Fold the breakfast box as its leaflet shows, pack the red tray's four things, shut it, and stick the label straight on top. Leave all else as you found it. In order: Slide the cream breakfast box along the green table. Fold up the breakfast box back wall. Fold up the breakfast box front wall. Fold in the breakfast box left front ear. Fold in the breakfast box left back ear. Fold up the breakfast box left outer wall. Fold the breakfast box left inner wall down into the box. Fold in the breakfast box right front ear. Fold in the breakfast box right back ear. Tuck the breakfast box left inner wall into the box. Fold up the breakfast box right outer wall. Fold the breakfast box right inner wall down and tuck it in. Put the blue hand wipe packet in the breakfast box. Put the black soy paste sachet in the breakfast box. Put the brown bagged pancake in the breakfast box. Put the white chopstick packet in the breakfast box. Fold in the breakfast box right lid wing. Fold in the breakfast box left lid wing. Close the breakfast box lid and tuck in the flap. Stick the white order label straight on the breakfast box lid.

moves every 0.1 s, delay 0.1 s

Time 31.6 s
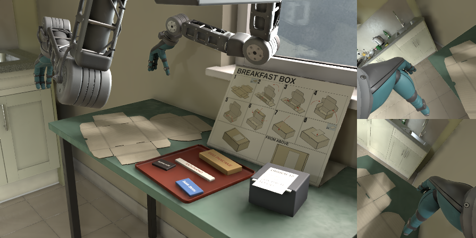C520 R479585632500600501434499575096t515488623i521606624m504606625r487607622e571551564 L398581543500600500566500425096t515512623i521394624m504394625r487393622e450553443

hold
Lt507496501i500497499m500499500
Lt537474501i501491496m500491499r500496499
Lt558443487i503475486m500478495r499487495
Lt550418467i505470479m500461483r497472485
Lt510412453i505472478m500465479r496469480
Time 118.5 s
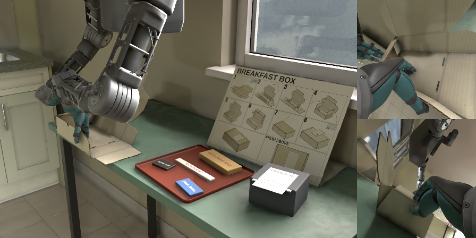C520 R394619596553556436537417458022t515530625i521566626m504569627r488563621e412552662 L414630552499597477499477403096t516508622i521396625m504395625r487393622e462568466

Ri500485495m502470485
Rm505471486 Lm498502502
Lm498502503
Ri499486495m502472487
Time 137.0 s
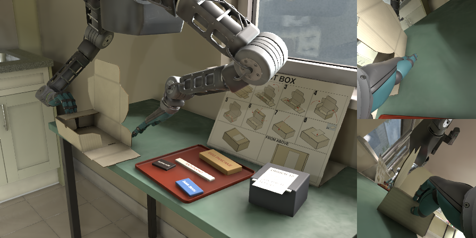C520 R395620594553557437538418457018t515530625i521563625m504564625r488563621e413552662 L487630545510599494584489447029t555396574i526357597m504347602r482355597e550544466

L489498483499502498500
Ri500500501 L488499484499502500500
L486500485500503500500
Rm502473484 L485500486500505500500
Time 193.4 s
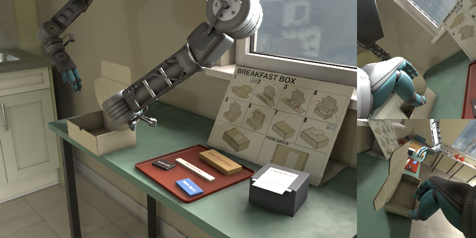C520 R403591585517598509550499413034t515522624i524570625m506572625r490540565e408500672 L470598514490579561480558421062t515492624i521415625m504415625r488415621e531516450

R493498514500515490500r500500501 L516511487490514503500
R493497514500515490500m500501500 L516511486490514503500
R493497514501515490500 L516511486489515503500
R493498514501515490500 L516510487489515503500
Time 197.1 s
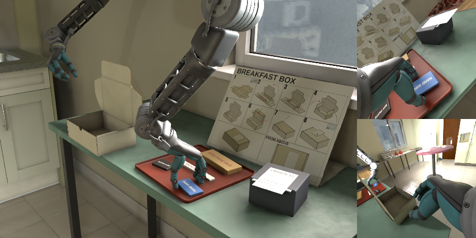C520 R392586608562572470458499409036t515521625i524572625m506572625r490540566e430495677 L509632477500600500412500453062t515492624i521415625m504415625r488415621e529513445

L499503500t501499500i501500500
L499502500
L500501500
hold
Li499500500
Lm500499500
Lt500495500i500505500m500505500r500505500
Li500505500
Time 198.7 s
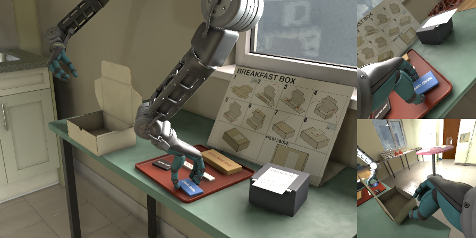C520 R392586609562572470458499409036t515521625i524572625m506572625r490540566e430495677 L508632477501600500412501453045t515486624i521427625m504426625r488427622e529512445

L500502500t500499500i500503500m500506500r500505500
Lt500495499m500501499
Lt501490499i500504499
Lt501488499m500500499r500501500
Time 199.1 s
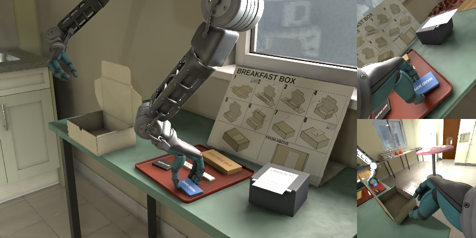C520 R392586609562572470458499409036t515521625i524572625m506572625r490540566e430495677 L509632477501600500412501453042t515487625i521429626m504430626r488432622e529513445

Lt501488499i500505499m500503500
Lt500489499
Li500506499m500503499
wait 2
L500498500
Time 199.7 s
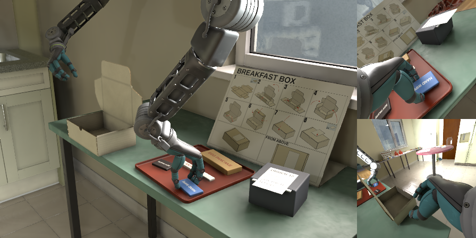C520 R392586609562572470458499409036t515521625i524572625m506572625r490540566e430495677 L508632477501600500412501453041t515485624i521429625m504429625r487432622e529513445

L499493501
L496483504
L492475509
L485472516
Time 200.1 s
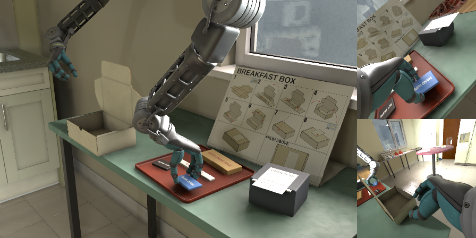C520 R392585609562572470458499409036t515521625i524572625m506572625r490540566e430495677 L507627479501600500412501453040t515485624i521429626m504429625r488433622e529511443

L478473523500499500500
L472477528500497500500
L468483531500495500500
L465488532500494500500
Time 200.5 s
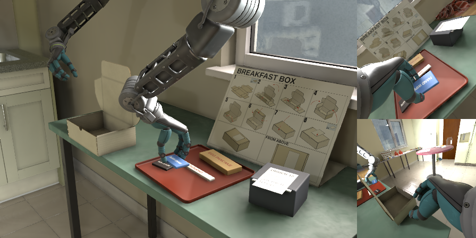C520 R392586609562572470458499409036t515521625i524572625m506572625r490540566e430495677 L497616489501600500413501451040t515485624i521429626m504429625r488433622e529510443

L463491533500494500500
L463492533500494500500
L463492534500493500500
L464493534501493500500
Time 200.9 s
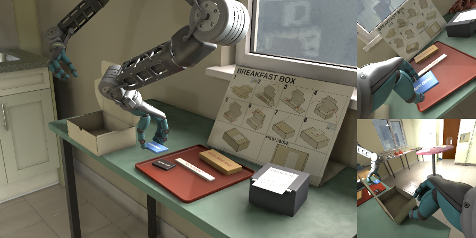C520 R392585609562572470458499409036t515521625i524572625m506572625r490540566e430495677 L481612503501600500418501443040t515485624i521429626m504429625r488433622e523520449

L464493534501494500500
L465494535500495500500
L466496536e477523529
L468498538500498500500
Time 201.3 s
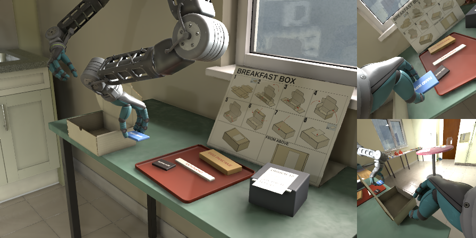C520 R392585609562572470458499409036t515521625i524572625m506572625r490540566e430495677 L465610518501600501423501436040t515485624i521429626m504429625r488433622e514531459

L468499539
L469500539
L469501539
L470503540m500503500r500502499
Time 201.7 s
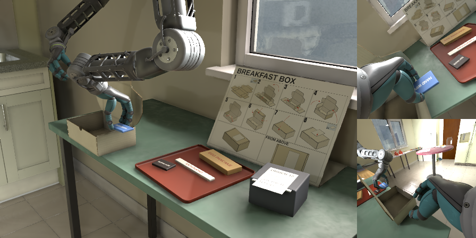C520 R392586609562572470458499409036t515521625i524572625m506572625r490540566e430495677 L450610537501600500424501435040t515485624i521429626m504429625r488433622e498541475

L471506539
L476513535e473506533
L481522529e477504530
R500500500 L488531520e481502524
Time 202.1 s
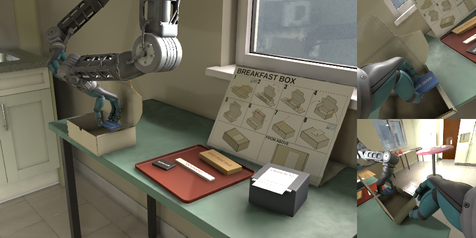C520 R392586609562572470458499409036t515521625i524572625m506572625r490540566e430495677 L439616552501600500424501435040t515485624i521429626m504429626r487434621e485544489

L493536511
L498534505
L500528502
L501518500
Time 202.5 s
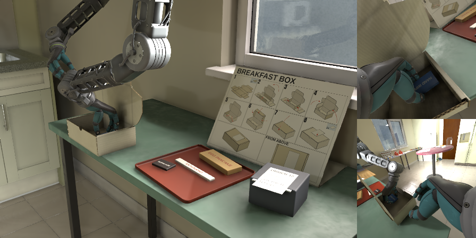C520 R392585609562572470458499409036t515521625i524572625m506572625r490540566e430495677 L437629555501600500424501435040t515485624i521429626m504429626r487434621e480544495

L500509500
L500504499
Lr500500501
L500500500
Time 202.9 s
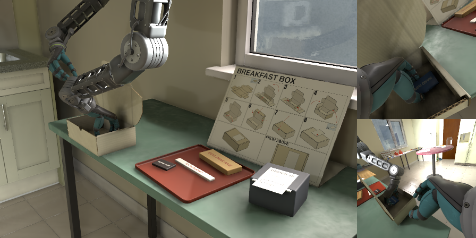C520 R392585609562572470458499409036t515521625i524572625m506572625r490540566e430495677 L437633555501600500424501435040t515485624i521429626m504429626r487434621e478544496

hold
Lt501492499i499504499m500502499r500501500
Lt500497500i500501500m500501500r500500499
Lt500501500i500499500m500499500r500499500
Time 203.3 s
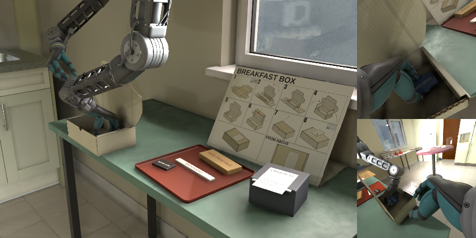C520 R392585609562572470458499409036t515521625i524572625m506572625r490540566e430495677 L437633555500600501424501435041t515485624i521429626m504429626r487434622e478544496

Lt500503500i500497500m500497500r500496500
Lt500505500i500495500m500495500r500494500
Lt500509500i500488500m500488500r500482500
Lt500504500i500490500r500485500
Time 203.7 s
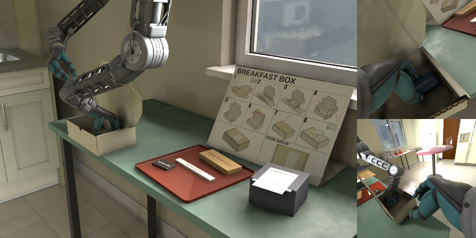C520 R392585609562572470458499409036t515521625i524572625m506572625r490540566e430495677 L437633555501600500424501435049t515489625i521425626m504425626r487429622e478544496

Lt500500499i500494500r500490500
Lt500497500
L500499500
L500497500m500501499
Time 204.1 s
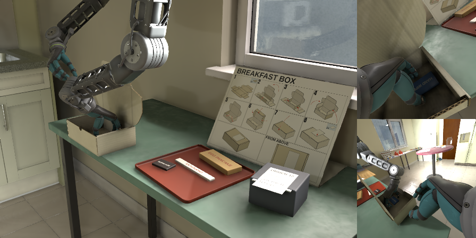C520 R392585609562572470458499409036t515521625i524572625m506572625r490540566e430495677 L437633555501600500424501435059t515490624i521416626m504416626r487416622e478544496

L500491499
L501482499
L501472498
L503466496
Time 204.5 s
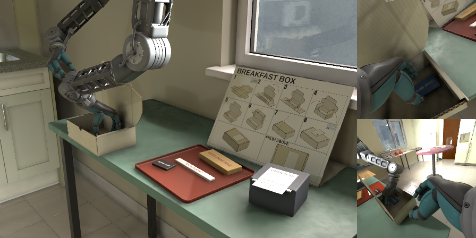C520 R392585609562572470458499409036t515521625i524572625m506572625r490540566e430495677 L437627555500600500424501435058t515490625i521416626m504417625r487416622e480544495

L507467488
L514472479
L521480469
L526488462500499500500
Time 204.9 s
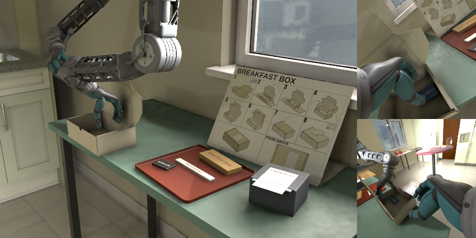C520 R392585609562572470458499409036t515521625i524572625m506572625r490540566e430495677 L442613549500600501424501435058t515490625i521416626m504417625r487416622e487544487

L530494458
L532498458500498499500e536487468
L533501459500498499500e536484471
L534502462500498500500
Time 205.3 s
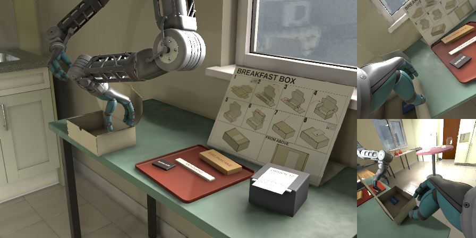C520 R392585609562572470458499409036t515521625i524572625m506572625r490540566e430495677 L455611531501600501425501433058t515490625i521416626m504417625r487416622e502540472

L536505468500497500500
L540509477500496500500
L543514485500495500500
L544517489500495500500
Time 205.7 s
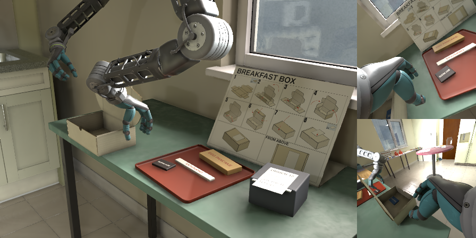C520 R392585609562572470458499409036t515521625i524572625m506572625r490540566e430495677 L472613519500600501429501430058t515490625i521416626m504417625r487416622e517531461

L540518485
L534517480500498499500
L524514481
L515509486
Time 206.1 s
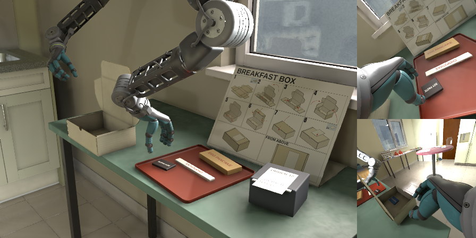C520 R392585609562572470458499409036t515521625i524572625m506572625r490540566e430495677 L488621512501600501432502426058t515490625i521416626m504417625r487416622e526523456

L507504493
hold
hold
hold
hold
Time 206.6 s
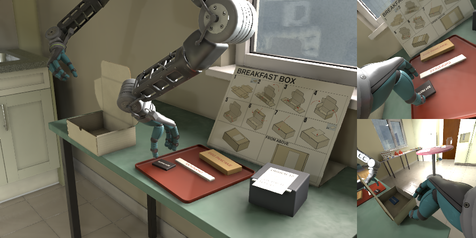C520 R392585609562572470458499409036t515521625i524572625m506572625r490540566e430495677 L491622509501600501432502426058t515490625i521416626m504417625r487416622e528521454

L498505500t500501500i500499500m500498501r500499500
L497511500499499501500
L496516501m500499500
L497518501500499500500
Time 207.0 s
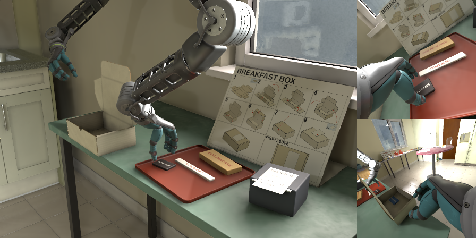C520 R392585609562572470458499409036t515521625i524572625m506572625r490540566e430495677 L490626509501600500433501426060t515490625i521416626m504416626r487415622e527522455

L497516500
L499512500
L500508500
L500504500
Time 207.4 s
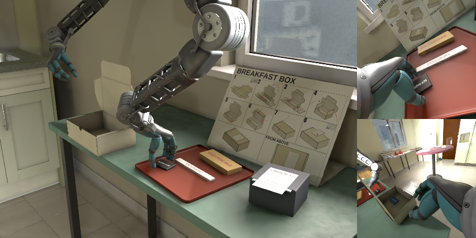C520 R392585609562572470458499409036t515521625i524572625m506572625r490540566e430495677 L489632509501600501433501425060t515491625i521416626m504416625r487415622e525526458

L500502500
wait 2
Lt500495500i500504500m500505500r500505500
hold
L500500500500500500500i500504500m500505500r500505500
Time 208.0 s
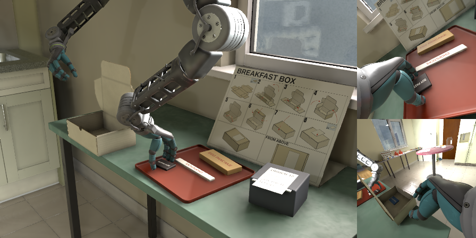C520 R392586609562572470458499409036t515521625i524572625m506572625r490540566e430495677 L489632509500600500433501425059t515491625i521416626m504417625r487416622e525526458

Lt500495500i500504500m500505500r500505500
Lt500496500i500505500m500505500r500505500
Lt500496500i500505500m500505500r500505500
L500501500t500496500i500506500m500505500r500505500
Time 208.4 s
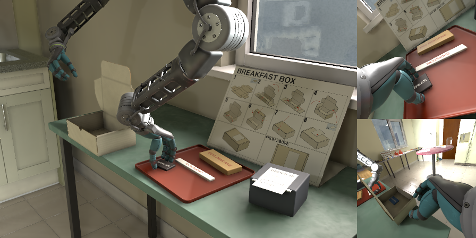C520 R392585609562572470458499409036t515521625i524572625m506572625r490540566e430495677 L489632509500600500433500425048t515486625i521421626m504424625r487423622e525526458

Lt500496500i500506500m500505500r500505500
Lt500499500i500506500m500501500r500505500
Li500507500m500499500r500505500
Lt500495499i500503499m500501499r500504500
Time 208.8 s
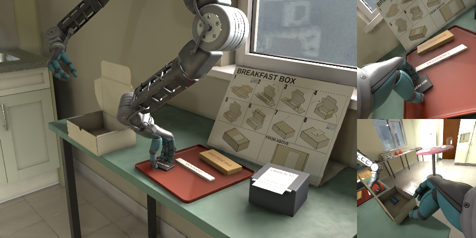C520 R392585609562572470458499409036t515521625i524572625m506572625r490540566e430495677 L489632509500600500433501425043t515485625i521427626m504428625r487429622e525526458

Lt501489498i500505498m500503499
hold
Lm500503500
Lr500502499
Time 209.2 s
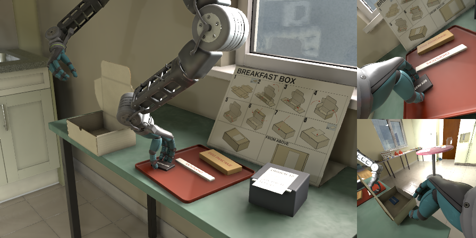C520 R392585609562572470458499409036t515521625i524572625m506572625r490540566e430495677 L489632509500600500433501425040t515483624i521428625m504428625r487432622e525526458

Lt500491499
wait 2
L500500501e490499489
Le482497480
Le479496479
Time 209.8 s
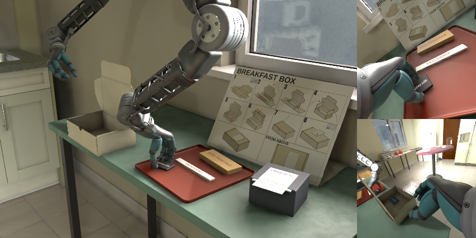C520 R392586609562572470458499409036t515521625i524572625m506572625r490540566e430495677 L489632509500600500433500425040t515483624i521428625m504429625r487432621e523525456

L500500500e479496481
Le478496483
L500500501e478496484
Le477496485
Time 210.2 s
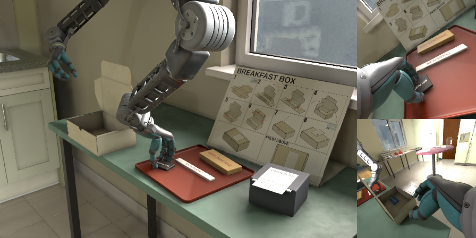C520 R392585609562572470458499409036t515521625i524572625m506572625r490540566e430495677 L489632509500600500434500425040t515483624i521428625m504429625r487432621e514524448

Le477496487
Le476496488
L500501500501501500500e475496489
Le474496490
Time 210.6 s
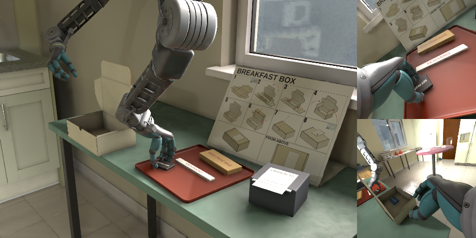C520 R392585609562572470458499409036t515521625i524572625m506572625r490540566e430495677 L489632509500600500434500425040t515483624i521428625m504429625r487433621e504522442

L500500501e473495491
Le472495493
Le471495494
Lt498491499m500503499r501500500e470495496
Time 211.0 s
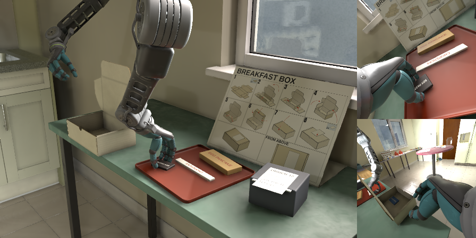C520 R392585609562572470458499409036t515521625i524572625m506572625r490540566e430495677 L489632509500600501433500425040t515483624i521428625m504429625r487433621e493520438

Le468495497
L501499500e472495498
L501496500e488496498
L499490502e502496496
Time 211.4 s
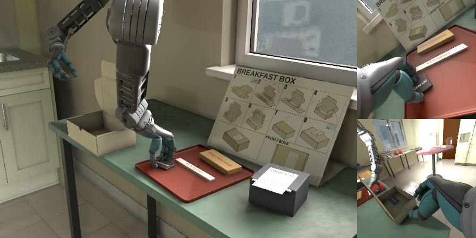C520 R392586609562572470458499409036t515521625i524572625m506572625r490540566e430495677 L489632509500600500433500425040t514483624i521428625m504429625r488432621e480517436

L496481506t501491499r499500500
L489474510
L480470514
L474469515
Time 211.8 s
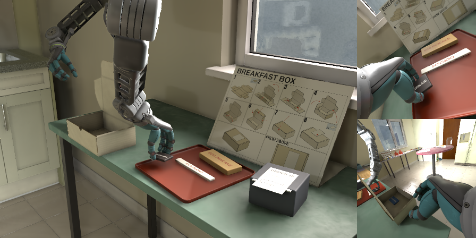C520 R392585609562572470458499409036t515521625i524572625m506572625r490540566e430495677 L487625512500600501434501425040t514483624i521428625m504429625r487432621e480515434

L466472512
L461477510
L459482514500499500500
L461488520
